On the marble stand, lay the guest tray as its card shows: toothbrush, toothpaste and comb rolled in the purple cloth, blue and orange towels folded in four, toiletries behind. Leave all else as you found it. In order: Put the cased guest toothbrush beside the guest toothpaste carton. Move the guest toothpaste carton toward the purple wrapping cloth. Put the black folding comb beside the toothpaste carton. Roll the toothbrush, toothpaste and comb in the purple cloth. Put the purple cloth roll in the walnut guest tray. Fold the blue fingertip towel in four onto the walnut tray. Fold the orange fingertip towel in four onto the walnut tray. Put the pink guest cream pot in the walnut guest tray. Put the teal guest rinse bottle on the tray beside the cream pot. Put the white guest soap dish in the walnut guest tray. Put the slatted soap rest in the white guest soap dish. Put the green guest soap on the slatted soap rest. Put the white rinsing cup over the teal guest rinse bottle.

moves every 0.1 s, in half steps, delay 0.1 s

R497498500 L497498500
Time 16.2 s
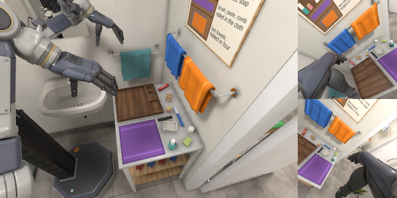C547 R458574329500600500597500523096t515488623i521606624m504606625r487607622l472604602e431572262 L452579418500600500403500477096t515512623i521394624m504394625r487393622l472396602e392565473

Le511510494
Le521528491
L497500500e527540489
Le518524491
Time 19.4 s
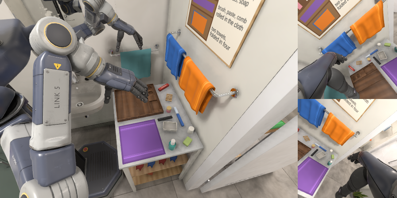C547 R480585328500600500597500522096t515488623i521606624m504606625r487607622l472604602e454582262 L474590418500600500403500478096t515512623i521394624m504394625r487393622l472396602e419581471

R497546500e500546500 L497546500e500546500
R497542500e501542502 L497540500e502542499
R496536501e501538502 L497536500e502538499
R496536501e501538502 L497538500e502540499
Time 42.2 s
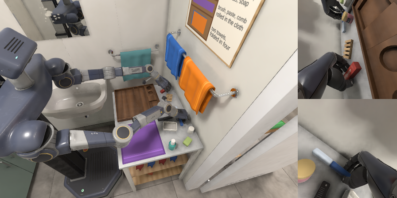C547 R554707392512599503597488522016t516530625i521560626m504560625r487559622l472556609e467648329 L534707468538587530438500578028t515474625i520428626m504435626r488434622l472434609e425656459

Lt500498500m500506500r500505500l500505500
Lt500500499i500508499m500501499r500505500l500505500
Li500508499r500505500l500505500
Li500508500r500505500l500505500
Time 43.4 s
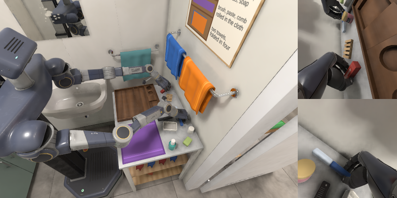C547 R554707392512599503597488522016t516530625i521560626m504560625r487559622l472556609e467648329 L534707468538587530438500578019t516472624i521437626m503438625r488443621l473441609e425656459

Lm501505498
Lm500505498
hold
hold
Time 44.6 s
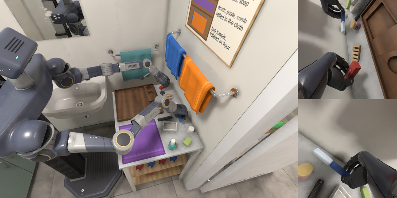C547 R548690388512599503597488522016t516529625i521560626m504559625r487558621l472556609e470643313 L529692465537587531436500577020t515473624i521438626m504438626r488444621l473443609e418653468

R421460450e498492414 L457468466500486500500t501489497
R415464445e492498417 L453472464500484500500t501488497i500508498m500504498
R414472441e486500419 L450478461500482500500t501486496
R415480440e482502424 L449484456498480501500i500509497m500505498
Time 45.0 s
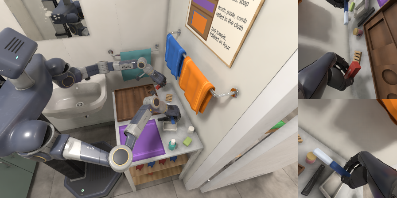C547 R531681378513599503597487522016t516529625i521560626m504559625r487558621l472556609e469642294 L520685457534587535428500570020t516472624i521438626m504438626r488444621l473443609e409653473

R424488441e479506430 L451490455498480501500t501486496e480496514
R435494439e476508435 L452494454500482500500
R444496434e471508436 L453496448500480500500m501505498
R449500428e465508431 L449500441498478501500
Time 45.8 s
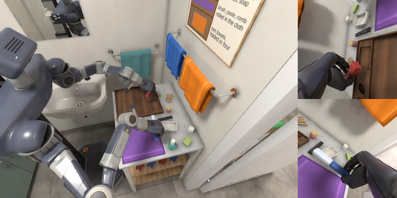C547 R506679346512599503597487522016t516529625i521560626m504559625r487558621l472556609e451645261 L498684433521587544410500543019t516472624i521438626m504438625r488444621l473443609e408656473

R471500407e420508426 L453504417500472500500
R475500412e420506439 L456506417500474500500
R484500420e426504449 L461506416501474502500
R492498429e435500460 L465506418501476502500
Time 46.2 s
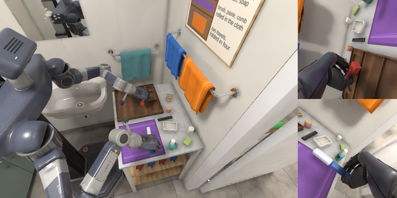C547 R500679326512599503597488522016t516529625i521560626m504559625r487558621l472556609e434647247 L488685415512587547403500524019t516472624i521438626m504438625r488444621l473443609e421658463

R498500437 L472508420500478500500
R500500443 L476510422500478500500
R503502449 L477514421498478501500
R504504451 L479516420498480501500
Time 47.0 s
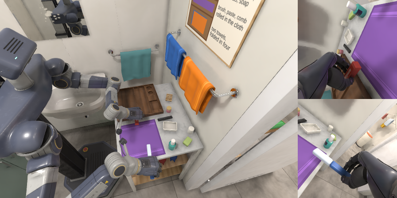C547 R502681302512599503597488522016t516529625i521560626m504559625r487558621l472556609e415648240 L478692379495587548400499492019t516472624i521438626m504438625r488444621l473443609e440659426

R504508466 L493522421499484498500t501487497i500508498m500505498e521474414
R501508473 L498522430500486500500t501485496i500509497e510484420
R502506483 L497518446500490500500
R501504489 L498512463499494498500t501486496
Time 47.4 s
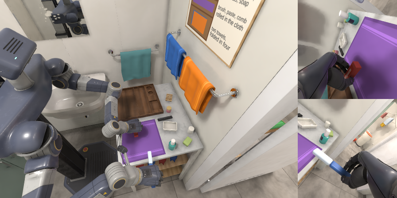C547 R503684295512599503597488522016t516529625i521560626m504559625r487558621l472556609e411649239 L477697362490587548402500480019t516472624i521438626m504438625r488444621l473443609e443655409

L498506481499496498500t501488497i499507498
Lt501490497i499506498m500504498
hold
hold
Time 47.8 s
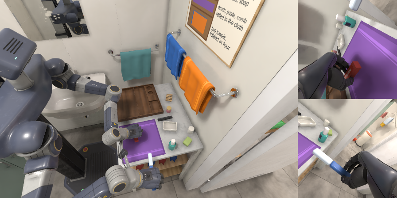C547 R503684294512599503597488522016t516529625i521560626m504559625r487558621l472556609e410649239 L477698359489587548403500477020t516472624i521438626m504438625r488444621l473443609e443656405

Lt500490498
R497498500
hold
L499498506
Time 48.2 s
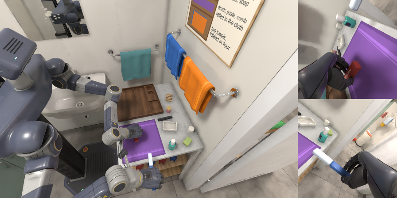C547 R503684293512599502597488522016t516529625i521560626m504559625r487558621l472556609e410649239 L477698359489587547403500477020t516473624i521438626m504439625r488445621l473443609e443656406

hold
L498500504
hold
hold
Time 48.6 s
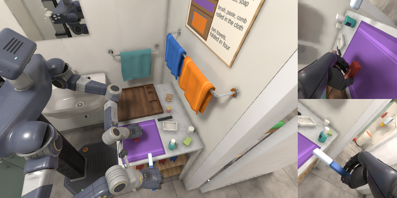C547 R503684294512599503597488522016t516529625i521560626m504559625r487558621l472556609e410649239 L477699359489587547403500478020t516473624i521438626m504439625r488445621l473443609e443656406

L498502501
L497508503500502500500
L497514503500504500500
L497518503497504500500
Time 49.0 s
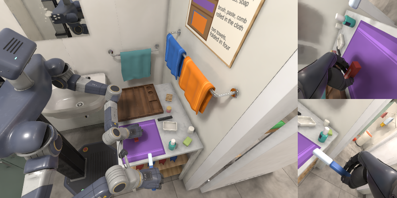C547 R503684293512599503597488522016t516529625i521560626m504559625r487558621l472556609e410649239 L477700359489587548402500479020t516473624i521438626m504439625r488445621l473443609e443657407

L497522500497504500500
L497522500500504500500
L496516501500504500500
L497510503
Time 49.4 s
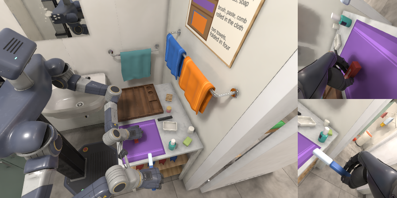C547 R503684294512599503597488522016t516529625i521560626m504559625r487558621l472556609e410649239 L477705359491588547402500481020t516473624i521438626m504439625r488445621l473443609e442659408

L498504501
hold
hold
hold
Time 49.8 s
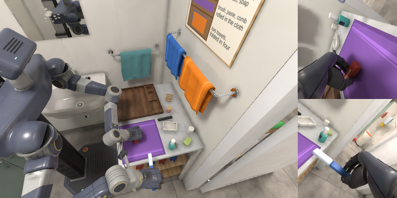C547 R503684293512599503597488522016t516529625i521560626m504559625r487558621l472556609e410649239 L477706359491588547402500482020t516473624i521438626m504439625r488445621l473443609e442659408

Lt500495499i500503500m500502500
Lt500499500i500501500m500501500
Lt500502500i500499500m500499500r500498500l500498500
Lt500503500i500497500m500497500r500497500l500497500
Lt500504500i500496500m500496500r500495500l500495500
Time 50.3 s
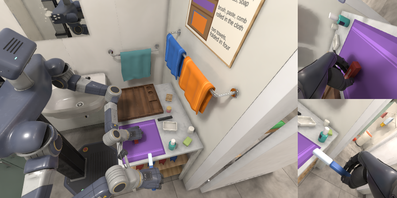C547 R503684294512599503597488522016t516529625i521560626m504559625r487558621l472556609e410649239 L477706359491588547402500482023t516475625i521437626m504438625r488444621l473442609e442659408

L497500503t500507500i500491500m500491500r500488500l501491500
Lt500505500i500490500m500490500r500484500l500487500
Li500493499l500489500
Lt499501500l499491500
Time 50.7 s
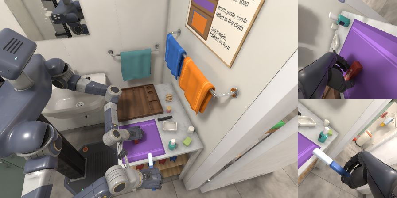C547 R503684294512599503597488522016t516529625i521560626m504559625r487558621l472556609e410649239 L477706359491588547402500482038t516481625i521427626m504428625r488430621l473430609e442660408

hold
Lr500499500l500497500
L498498501
Lt500499500
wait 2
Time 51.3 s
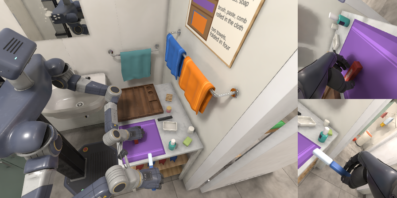C547 R503684294512599503597488522016t516529625i521560626m504559625r487558621l472556609e410649239 L477706359491588547402500482040t515481625i521426625m504426625r488425621l473423609e442660408

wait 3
L497482503t500497500m500501500r500502500l500502500
R497498503502500499500 L497466503499502498500t500492499i500503500m500502500
R497498505 L496452508496502498500t500497500i500501500m500501500r500502500
R495498507 L494442515493500498500t500493499i500504500m500503500e510476522
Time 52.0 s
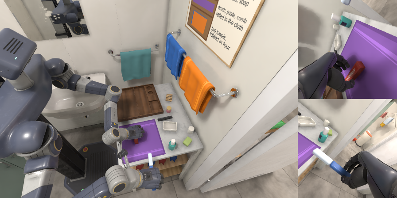C547 R503684294512599503597488522016t516529625i521560626m504559625r487558621l472556609e410650239 L477701359492588546401500483034t515476624i521427625m504427625r488427621l473425609e442658409

R493500511500498500500 L488440530489502499500t500503500i500501500m500501500e511470545
R493502516 L482442548484506500500e509466572
R492502525 L473446568480510498500e503454603
R490502529 L467452580478514498500e491444626
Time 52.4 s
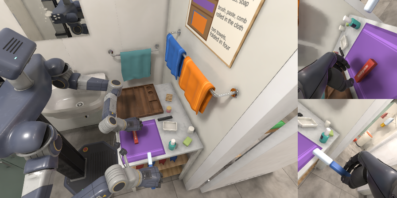C547 R502685296512599503597488523016t516529625i521560626m504559625r487558621l472556609e411650239 L474689367495593538401500486034t515477624i521429625m504428625r488427621l473425609e444650425

R488502533 L465460587478514498500e474436637
R486504537 L462470587479516499500e454438637
R484506544t498512497r501498499 L461478583478516502500e432470632
R481506553 L463486579478516502500e412506623
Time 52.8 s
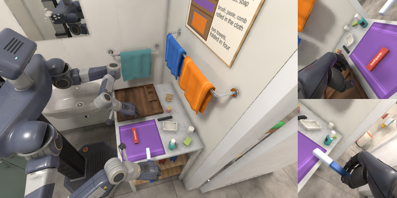C547 R500686304512599503597487523016t516529625i521560626m504559625r487558621l472556609e414652241 L467681385500598522400500498035t515478624i521429625m504428625r488427621l473425609e434639455

R477508567 L463490576478518502500e392520615
R473510581 L461490575478518502500e374542599
R469512589 L461490570481518502500e368548581
R469516592 L461494563486518501500
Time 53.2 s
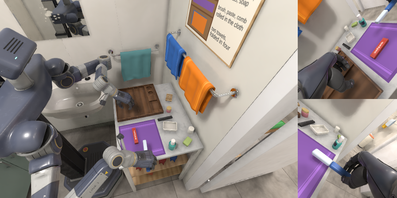C547 R495688319512599503597488523016t515529625i521560626m504559625r488558621l472556609e425656246 L459679400501600506401500511035t515478624i521429625m504428625r488427621l473425609e408646476

R471520585 L463496550491516502500
R475524577e560520546 L466498538496516501500
R478528569 L472498525498514501500
R481530559 L474500519500510500500
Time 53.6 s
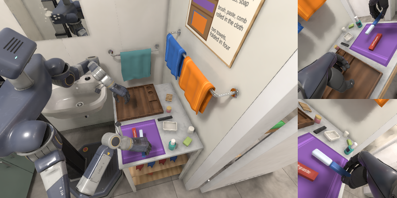C547 R489693337512599503597488523016t515529625i521560626m504559625r488558621l472556609e437661256 L452678410500600500403500524035t515478624i521429625m504428625r488427621l473425609e388651483

R484526544 L478500510500508500500
R490518529 L484500505
R494510515t500513497r500499499 L491498502500502500500
hold
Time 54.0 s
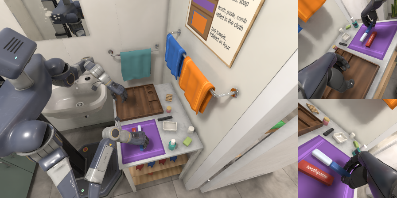C547 R487698346512599503597488523016t515529625i521560626m504559625r488558621l472556609e441665261 L448678412500600500404500529035t515478624i521429625m504428625r488427621l473425609e382652483

L499500498
hold
hold
R499504498500498500500
R497510497500496500500
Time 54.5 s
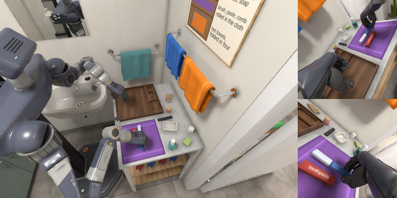C547 R487698346512599503596488523016t515529625i521560626m504559625r488558621l472556609e441665261 L448678412500600500404500529035t515478624i521429625m504428625r488427621l473425609e382652483

R496516498500494500500
R496520498500492500500
R495522497e491500492
R495520497r500499500
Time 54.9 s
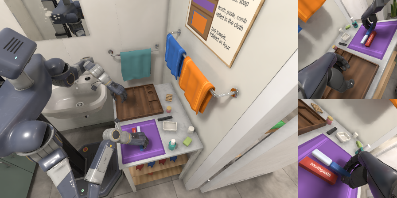C547 R486702346512599504595488528016t515529625i521560626m504559625r488558621l472556609e439666259 L448678412500600500404500529035t515478624i521429625m504428625r488427621l473425609e382652483

R499516498
R499512498
R497506500
hold
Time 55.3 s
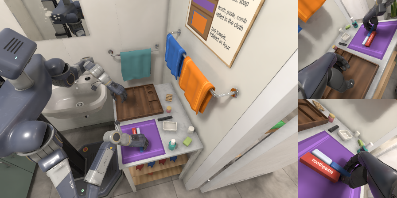C547 R486706346512599504595488528016t515529625i521560626m504559625r488559621l472556609e437667259 L448678412500600500404500529035t515478624i521429625m504428625r488427621l473425609e382652483

hold
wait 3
R498498501t501513496
hold
hold
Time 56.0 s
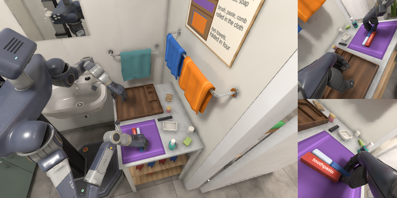C547 R486706346512599504595488528016t516529625i521560626m504559625r488559621l472556609e438667259 L448678412500600500404500529035t515478624i521429625m504428625r488427621l473425609e382652483

hold
Rt501509498i500495499m500498499r500499500
Rt500503500i500498500m500499500
Rt500499500i500501500m500501500r500501500l500501500
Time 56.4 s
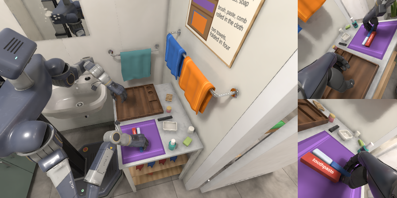C547 R486706346512599504595488528017t516529625i521561626m504560625r488558621l472556609e438667259 L448678412500600500404500529035t515478624i521429625m504428625r488427621l473425609e382652483

Rt500498500i500502500m500502500r500503500l500503500
Rt500497500i500503500m500504500r500504500l500504500
Rt500496500i500504500m500505500r500505500l500505500
Rt500495499i500509499m500508500r500509500l499513500
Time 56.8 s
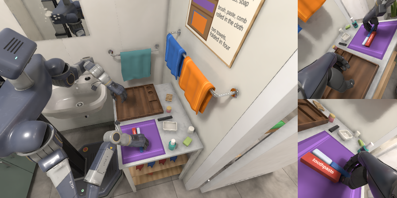C547 R486706346512599504595488528023t516525625i521564626m504563625r488562621l472560609e438667259 L448678412500600500404500529035t515478624i521429625m504428625r488427621l473425609e382652483

Rt499497499i500507499m500507500r500508500l499513500
Rl501509500
Rl501504500
Rt500501500r500501500
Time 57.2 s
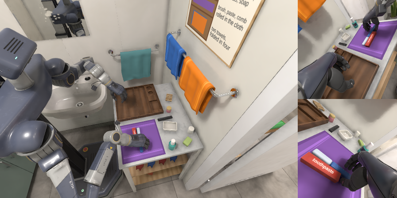C547 R486706346512599504595488528032t515523624i521571625m504570625r488571621l472573610e438667259 L448678412500600500404500529035t515478624i521429625m504428625r488427621l473425609e382652483

hold
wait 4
R497484500 L512498498503506500500r500501500l500501500
R496466498 L527498499504512499500
R496454495 L546500496504518499500
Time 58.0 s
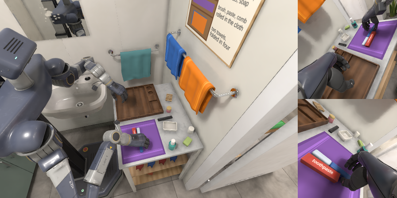C547 R486702346512599504595488528032t515524624i521571625m504570625r488571621l472573610e438666259 L451678412500600502406500533035t515478624i521429625m504428625r488428621l473426609e385651483

R495448491 L560500495504522499500e543484496
R492450483498498501500 L572500493505526496500
R490458472498494501500e491468473 L579502490505530496500
R489466460500492503500e473468463 L584506486505532496500
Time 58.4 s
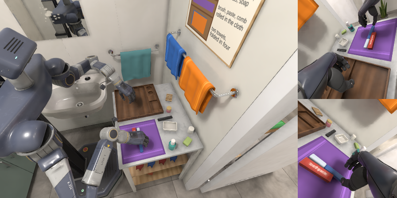C547 R484692342511599503595488530032t515524624i521571625m504570625r488571621l472573610e439660256 L466679411502600505414499551035t515478624i521429625m504428625r488428621l473426609e396648481

R489470452498490504500e459470456 L587508484505532496500
R489474445499488506500e446472456 L587512484503532495500
R488480443498488507500e442472454 L586514482502532496500
R489486445497488505500e442474460 L585514481502532496500
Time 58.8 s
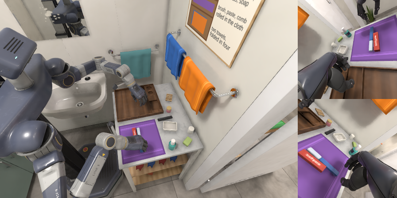C547 R482687331507600503592493538032t515524624i521571625m504570625r488571621l472573610e428654246 L486682407505600507429499571035t515478624i521429625m504428625r488428621l473426609e410647475

R489490448498488504500e441478468 L583516479503532495500
R489494452498488504500 L580520479502532493500
R489498455498488504500 L579522477501532494500
R488500456498490504500 L578528476502530496500
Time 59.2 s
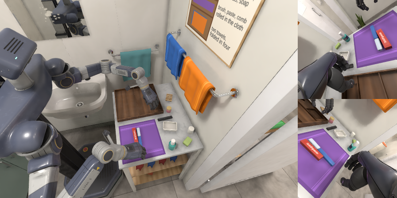C547 R480686320504600502589496546032t515524624i521571625m504570625r488571621l472573610e415650240 L505686402510599506448500586035t515478624i521429625m504428625r488428621l473426609e424648464

R488500456498490504500 L574532474503530495500
R489500460498490504500 L568534476502530493500
R490498465500490503500 L559532478501526494500
R491498473498494501500 L545526482500520497500
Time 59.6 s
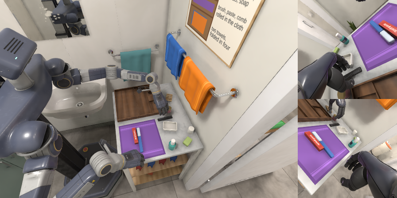C547 R478686311501600501585499553032t515524624i521571625m504570625r488571621l472573610e405649238 L520693397514599505468500595035t515478624i521429625m504428625r488428621l473426609e436648448

R493498482498496501500 L531518488500514497500
Re495492497 L517508496
R497498500 L503502500500502497500
L497498503
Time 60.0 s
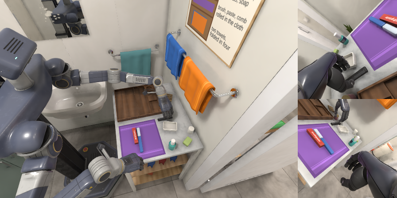C547 R477686308500600500584500554032t515524624i521571625m504570625r488571621l472573610e402647237 L525696395515599504475500597035t515478624i521429625m504428625r488428621l473426609e440647440

hold
hold
hold
L498506501
L500514503
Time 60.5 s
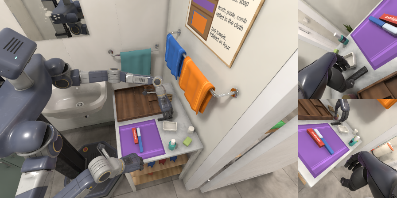C547 R477686308500600500584500554032t515524624i521571625m504570625r488571621l472573610e403647237 L525697395515599504475500597035t515478624i521429625m504428625r488428621l473426609e440648440

L503524503500500497500
L503532503
L503536503
L501534502
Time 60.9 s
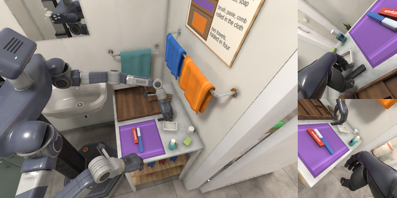C547 R477686308500600500584500554032t515524624i521571625m504570625r488571621l472573610e403647237 L526703395516599504475500597035t515478624i521429625m504428625r488428621l473426609e440651438

L500526503
L497520503
L497512500
hold
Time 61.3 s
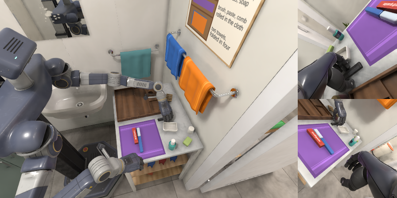C547 R477686309500600500584500554032t515524624i521571625m504570625r488571621l472573610e403647237 L526708395516599504475500597034t515478624i521430625m504429625r488428621l473426609e440652437

L498502501502500499500
Li501499501e501494502
L497502503m501500500
Li501498501
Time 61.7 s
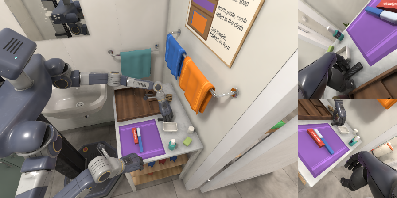C547 R477686308500600500584500554032t515524624i521571625m504570625r488571621l472573610e403648237 L527707395517598505475500597034t515478624i521430625m504428625r488428621l473426609e440652437

Lt500496500i500503500m500504500r500504500l500504500
Li500505500m500505500l500505500
Lt500496500r500505500l500505500
Lt500496500i500505500m500505500r500505500l500505500
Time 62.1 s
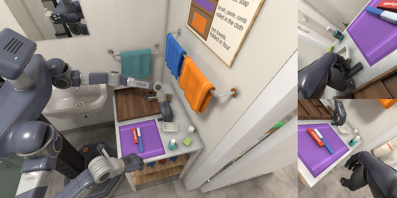C547 R477686308500600500584500554032t515524624i521571625m504570625r488571621l472573610e403648237 L527707395517598504475500597027t515475624i521432626m504433625r488432621l473431609e440652437

Li500506500m500505500l500505500
Lt500496500i500506500m500505500r500505500l500505500
Lt500496500i500507499m500505500r500505500l500505500
L497504505t500501500i500508499m500501500l500505500
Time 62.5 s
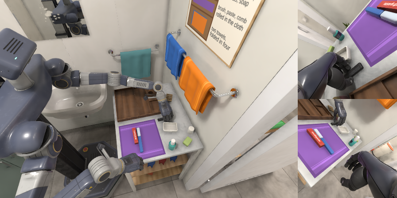C547 R477686308500600500584500554032t515524624i521571625m504570625r488571621l472573610e403648237 L527707395517598504475500597020t515471624i521436626m504437626r488438621l472437609e440652437

Li500508499r500505500l500505500
Lt500496499i500503499m500502499r500504500
Lt501488497i500504498m500503498
Lt501482495i500506497m500504498
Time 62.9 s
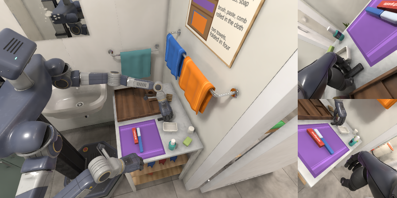C547 R477686308500600500584500554032t515524624i521571625m504570625r488571621l472573610e403648237 L527707395517598504475500597019t515472624i521438626m504438625r488443622l472442609e440651437

Lt501484496r500502499
Lt501486497i499508498m500505499
hold
hold
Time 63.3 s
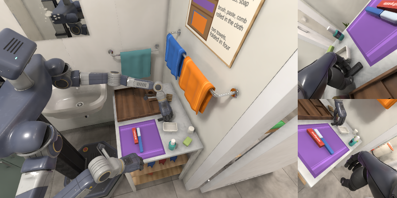C547 R477686308500600500584500554032t515524624i521571625m504570625r488571621l472573610e403648237 L527707395517598505475500597017t516470624i521437626m504438626r487443621l472442609e440651437

Lt500487496
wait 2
L494484502500498500500
L488466502500494500500
L485448497500492500500
R496498501 L478444495500488500500
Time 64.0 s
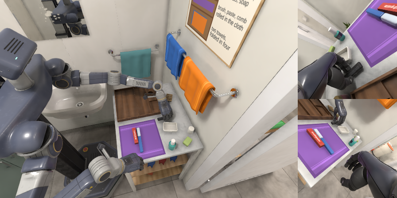C547 R477686309500600500584500554032t515524624i521571625m504570625r488571621l472573610e403648237 L525703395517598505472500596017t515470624i521437626m504438626r488445621l472442609e439650442

L471452490500482500500
L466466486500478500500
L463474483500474500500e482488538
L461480480500472500500
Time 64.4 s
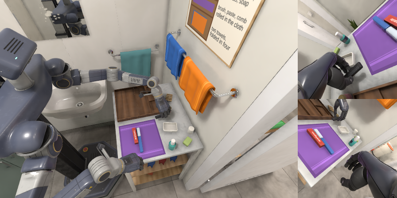C547 R477686308500600500584500554032t515524624i521571625m504570625r488571621l472573610e402648237 L519694392516598508459500591017t515470624i521437626m504438626r488445621l472442609e435648451

L457482478498468501500
L454482475498466501500
L454484475500464500500
L456488474500464500500
